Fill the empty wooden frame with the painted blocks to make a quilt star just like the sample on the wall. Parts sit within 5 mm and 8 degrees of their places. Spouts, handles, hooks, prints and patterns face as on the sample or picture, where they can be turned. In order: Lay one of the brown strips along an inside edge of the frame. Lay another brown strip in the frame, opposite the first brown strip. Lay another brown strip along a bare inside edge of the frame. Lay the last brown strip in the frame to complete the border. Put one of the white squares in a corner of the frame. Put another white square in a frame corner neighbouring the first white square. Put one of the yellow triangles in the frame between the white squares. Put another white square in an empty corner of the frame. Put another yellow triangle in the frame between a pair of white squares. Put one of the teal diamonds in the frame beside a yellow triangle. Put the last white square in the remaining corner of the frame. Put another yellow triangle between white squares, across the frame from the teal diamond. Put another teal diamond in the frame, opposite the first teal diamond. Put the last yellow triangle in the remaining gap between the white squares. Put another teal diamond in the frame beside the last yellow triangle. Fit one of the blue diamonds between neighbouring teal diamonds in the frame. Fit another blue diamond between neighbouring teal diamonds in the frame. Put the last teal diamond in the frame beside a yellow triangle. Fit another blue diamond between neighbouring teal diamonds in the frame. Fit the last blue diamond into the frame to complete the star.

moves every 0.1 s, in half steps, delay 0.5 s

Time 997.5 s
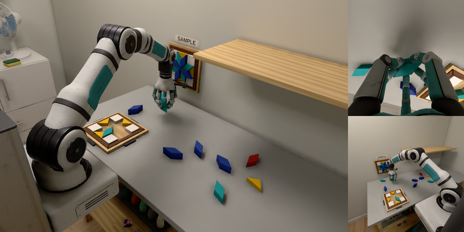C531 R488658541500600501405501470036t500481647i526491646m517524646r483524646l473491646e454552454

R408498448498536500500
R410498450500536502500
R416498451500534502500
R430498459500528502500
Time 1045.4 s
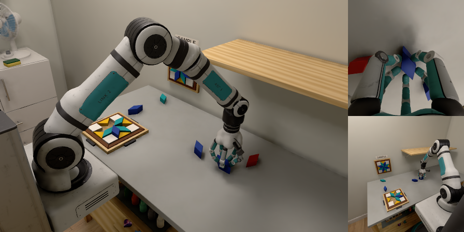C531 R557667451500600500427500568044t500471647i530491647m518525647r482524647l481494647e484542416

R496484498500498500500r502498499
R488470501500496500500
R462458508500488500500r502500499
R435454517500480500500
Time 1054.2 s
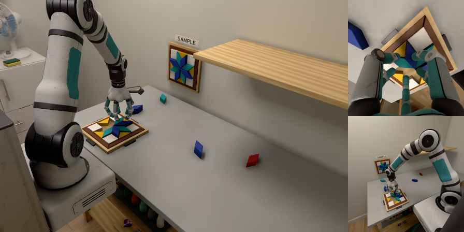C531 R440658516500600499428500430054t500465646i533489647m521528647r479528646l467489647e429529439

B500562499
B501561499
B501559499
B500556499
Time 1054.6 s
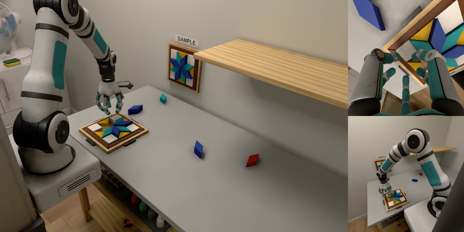C531 R424658531500600499428500430054t500465646i533489647m521528647r479528646l467489647e413529454

B500550499
R500496496 B500543499
B500534500
B500525500
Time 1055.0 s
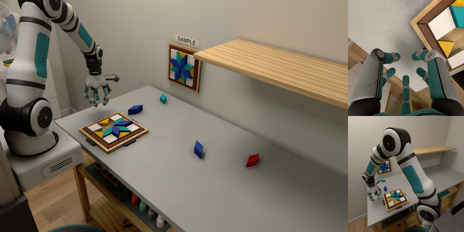C531 R405658549500600499428500431054t500465646i533489647m521528647r479528646l467489647e394529472

B500515500
hold
hold
hold
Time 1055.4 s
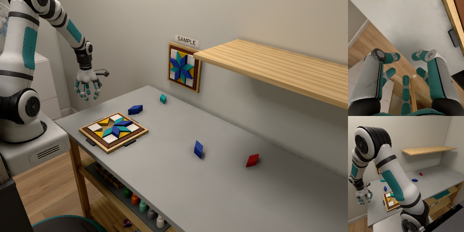C531 R391658562500600499428500431054t500465646i533489647m521528647r479528646l467489647e380529484

hold
hold
R512500501500506500500
R528500503502514500500
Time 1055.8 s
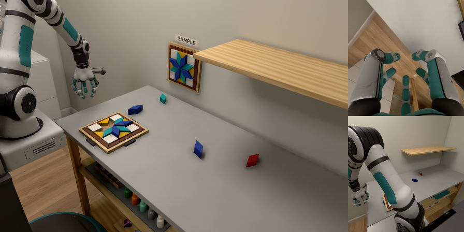C531 R389657564500600499428500431054t500465646i533489647m521528647r479528646l467489647e377529487

R548500506502526498500
R562502509502534498500
R571504513502536498500
R571502513504536498500
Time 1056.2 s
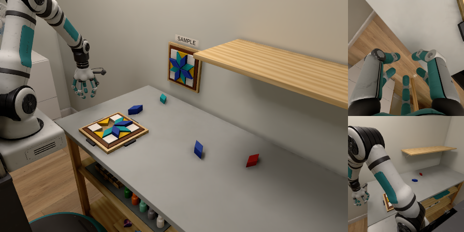C531 R389658564500600499427500432054t500465646i533489647m521528647r479528646l467489647e377529487

R571502513504538498500
R571502513504538498500
R571504513502536500500
R571502513504536500500
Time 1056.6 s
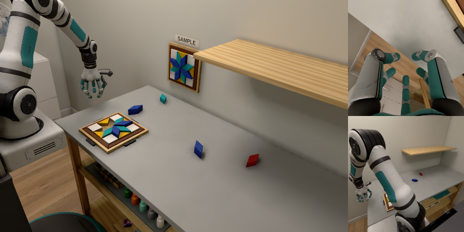C531 R402659567501600500413501450054t500465646i533489647m521528647r479528646l467489647e382531490

R571502513504538498500
R571502513504538498500
R571504513504536498500
R571502513504536500500
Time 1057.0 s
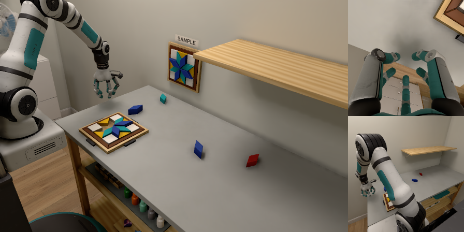C531 R417659570502600502403502476054t500465646i533489647m521528647r479528646l467489647e388535493

R571502513504538500500
R571504513504538500500
R571502513504536500500
R571502513504536500500
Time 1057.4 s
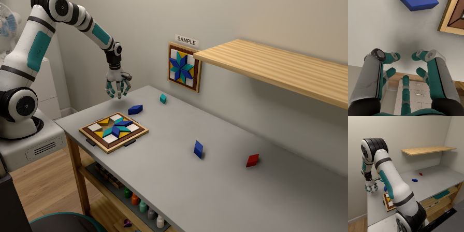C531 R432661574503600504400503503054t500465646i533489647m521528647r479528646l467489647e395539495

R571502513504538500500
R571504513504538500500
R571502513506538500500
R571502513506536500500
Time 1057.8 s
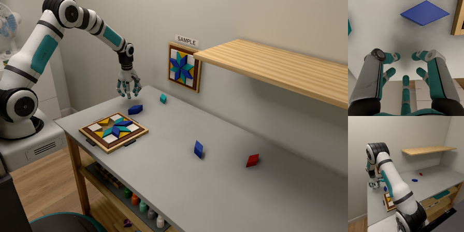C531 R447662577504600505405502531054t500465646i533489647m521528647r479528646l467489647e402545498

R571500513504536500500
R571500513504538500500
R571500513506538500500
R569498511506536500500
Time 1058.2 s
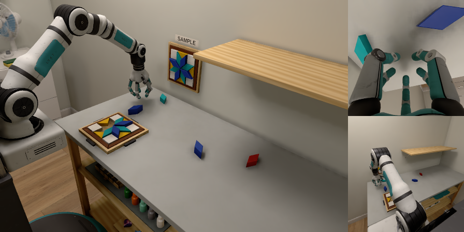C531 R463663581505600507417501556054t500465646i533489647m521528647r479528646l467489647e410552501

R560498509506532502500
R550498510504526502500
R534502505502516500500
R516506501502508498500
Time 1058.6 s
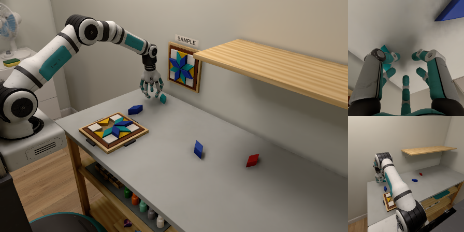C531 R478663584507599508436498577054t500465646i533489647m521528647r479528646l467489647e417562503

hold
R500500498
hold
hold
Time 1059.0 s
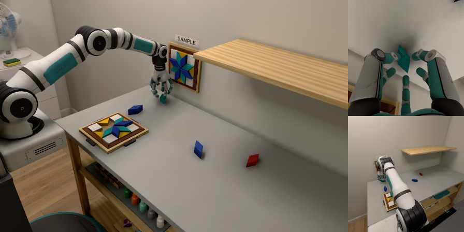C531 R489664586507599509452496588054t500465646i533489647m521528647r479528646l467489647e422571505

hold
hold
hold
R502504498
R504512498
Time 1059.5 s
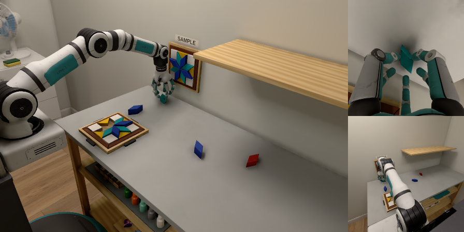C531 R490664586508599509453496588054t500465646i533489647m521528647r479528646l467489647e422572505

R506520498
R504522498
R502518500
R500512498
R500506498
hold
